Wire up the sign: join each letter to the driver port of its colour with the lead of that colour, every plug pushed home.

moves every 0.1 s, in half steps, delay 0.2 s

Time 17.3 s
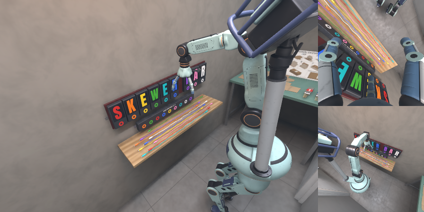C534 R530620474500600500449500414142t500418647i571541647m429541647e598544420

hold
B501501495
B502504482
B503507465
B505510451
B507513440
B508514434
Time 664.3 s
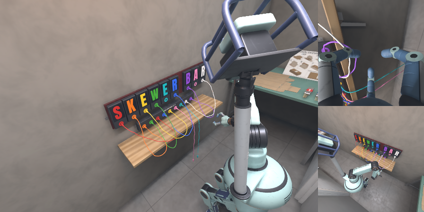C534 R609732509458553574483576437054t500466636i530517636m470518636e623614470

R477586445479506505500
R477586445481506503500
R478586448481506503500
R478588448481504503500
R473588455482506501500
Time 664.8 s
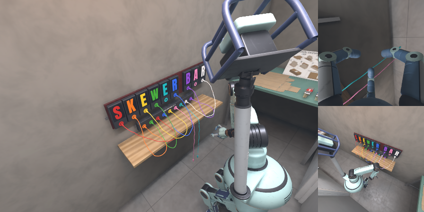C534 R602758492459565564473559424054t500466636i530517636m470518636e620634478

R467588468482508499500
R460588483482512499500
R454592494482518499500
R451592500484520499500
R449592504486522500500
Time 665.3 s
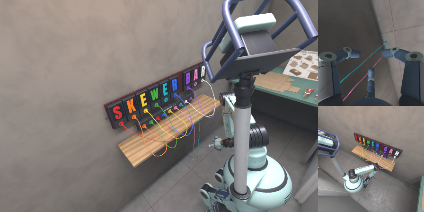C534 R593783482463574555467545417054t500466636i530517636m470518636e608657481

R449592504488526500500
R451592504491528503500
R451590504493528503500
R453588502495530505500
R459572501497526506500
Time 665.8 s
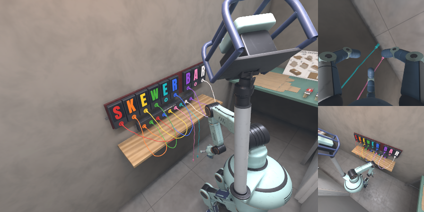C534 R580810483473581553448534422054t500466636i530517636m470518636e583676475

R471550501499518504500
R486528500500510502500
R494512499500504502500
hold
hold
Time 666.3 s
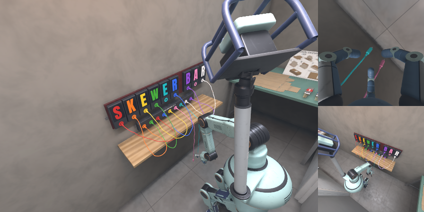C534 R571827483481581555432530433054t500466636i530517636m470518636e570691466

hold
hold
R496502510t500505497i495498497m505497497
R490506521
R484512534
R481518541i497498499m503498498
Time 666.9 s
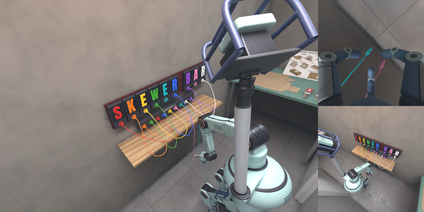C534 R570827484481581555431529433048t500468634i528516634m472516635e570691466

R484520536i496498500m504498499
R490524525t500501500
R494526513i496498498m504497498
R497524508t500511495i484491491m516491491
R500520502t500505498i495497497m505497498
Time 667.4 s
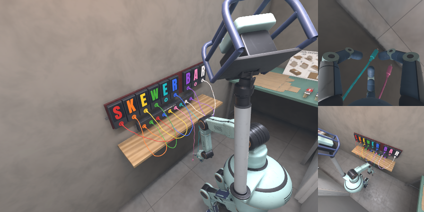C534 R566833493481581555431529433038t500471633i523513633m477513632e571694464

R500512502t500510496i491494495m509495495
R500506500t500496503i509505505m491505505
hold
R500500500
Rt500498501
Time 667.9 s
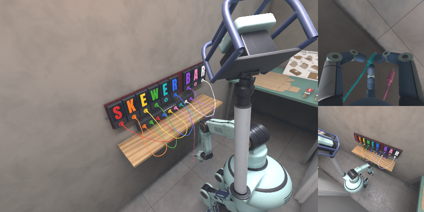C534 R566837494481581555431529433019t500480630i514508628m486508628e572699462

hold
hold
hold
hold
hold
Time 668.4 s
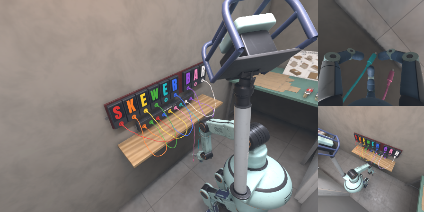C534 R566837494481581555431529433036t500474633i522513632m478513632e572699462

hold
hold
R500502502t500506500i497498500m503498500
R502504502t500507500i496498500m504498500
R502504502i496498500m504498500
